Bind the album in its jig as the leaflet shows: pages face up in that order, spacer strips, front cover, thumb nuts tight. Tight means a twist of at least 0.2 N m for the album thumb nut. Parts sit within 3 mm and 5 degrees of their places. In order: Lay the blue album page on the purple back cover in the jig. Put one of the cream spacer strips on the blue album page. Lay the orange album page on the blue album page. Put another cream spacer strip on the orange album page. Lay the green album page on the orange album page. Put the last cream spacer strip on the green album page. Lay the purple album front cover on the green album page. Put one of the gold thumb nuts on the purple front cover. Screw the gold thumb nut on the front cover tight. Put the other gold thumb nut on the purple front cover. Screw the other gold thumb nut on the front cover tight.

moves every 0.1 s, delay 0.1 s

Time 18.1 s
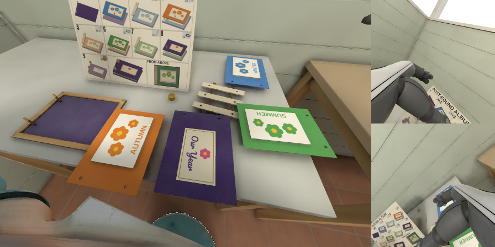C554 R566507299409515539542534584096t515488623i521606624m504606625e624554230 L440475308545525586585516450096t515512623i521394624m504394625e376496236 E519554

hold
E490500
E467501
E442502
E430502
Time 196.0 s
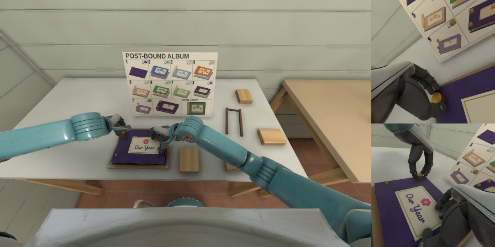C554 R466624310459586471442500582029t516516607i516577607m507544574e564600273 L428619324500600500536500407028t516475624i524432625m507432625e374558263 E500554

hold
Lt499497500i500502500m499503500
L500501498499502500500t499496500i500503500m499504500
L499501498499506500500i500503500m500504500
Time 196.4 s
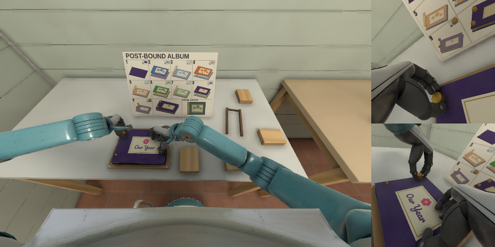C554 R466624310459586471442500582029t516517607i516577607m507544574e564600273 L428619324500600500537500407026t515474624i524433625m506433625e374559264 E500554

Rt499499500 L499500498500512500500t500497500i500503500m500504500
L500500499500521500500t500501500i500503500m500504500
L500501500500537500500i500504500m500499500
L500501500499548499500t500497499i500501500m500502499
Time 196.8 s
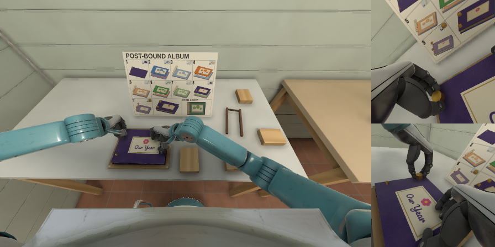C554 R466624310459586471442500582029t516516607i516577607m507544574e564600273 L428619323499600499504499400021t515472624i524436625m506437625e370554257 E500554

L501500499499547499500t501489498i499503499m500505498e490479484
L500499499500542499500t502483496i499507498m500509497e494480493
L500499500500538499500t501484495i499508497
L500499501500536499500t501484495i499509497m500510496
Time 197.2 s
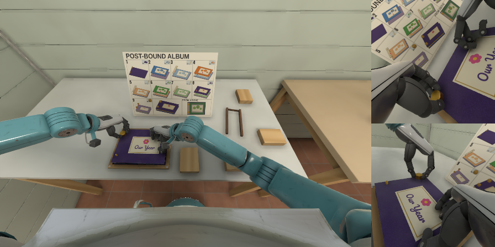C554 R466624310459586471442500582029t516516607i516577607m507544574e564600273 L428619323499600499450499413017t516468624i524436625m506436625e368548254 E500554

L501499501500534499500
L501499500500535500500e504498513
L501499500500536500500i498507498
L501499500500540499500
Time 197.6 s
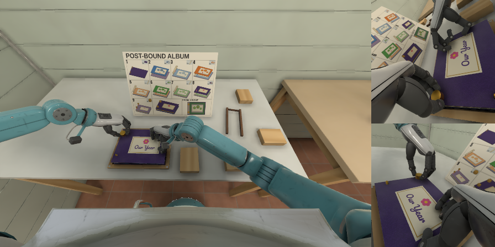C554 R466624310459586471442500582029t516516607i516577607m507544574e564600273 L427619323499600499411499454016t516469624i524437625m507437625e369546259 E500554

L501499499500547499500
L501499499500554499500
L502499500500557500500e526508541
L502499499500557500500
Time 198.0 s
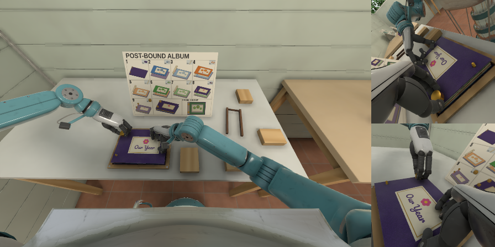C554 R466624310459587471442500582029t516516607i516577607m507544574e564600273 L427619323500600500401500516016t516469624i523437625m507437625e374550268 E500554

L501499499500557500500
L501499499499557501500e534502537
L501499499500557501500
L501499499500557501500
